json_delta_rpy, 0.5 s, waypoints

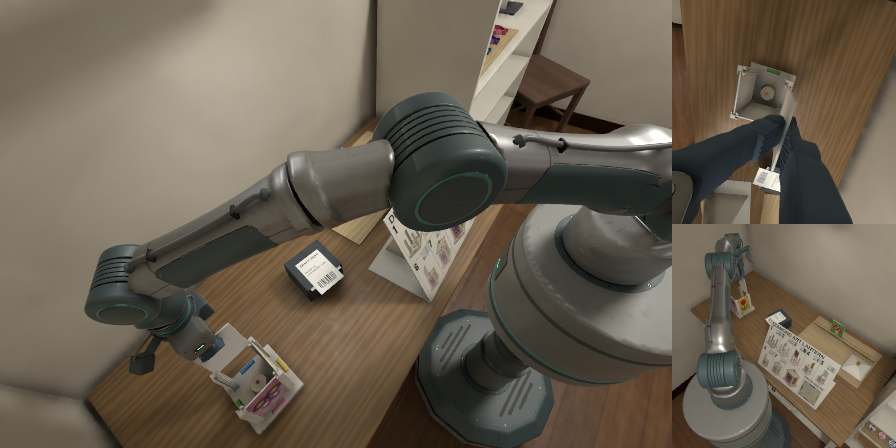R 500 587 247, 0 0 -100, 100 -6 0, 2. Base. Camera 178 533 823, 44 -40 -80, -76 -65 -9

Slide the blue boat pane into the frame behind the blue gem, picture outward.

{"arm": {"position": {"x": -0.5, "y": -0.7, "z": -77.3}, "rotation": {"roll": 0.0, "pitch": -0.5, "yaw": 0.0}, "grip": 0.00}}
